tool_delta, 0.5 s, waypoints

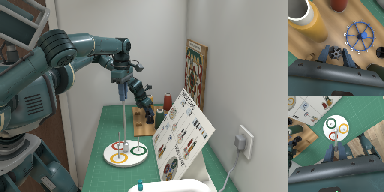R -89 328 917, 0 100 0, -36 0 -93, 15. L 27 570 1301, 38 89 27, 57 0 -82, 42. Base. Camera 605, 0 33 94, 100 1 0

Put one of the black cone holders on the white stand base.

R499499499500500597515 L500500501500500500496 B500500500
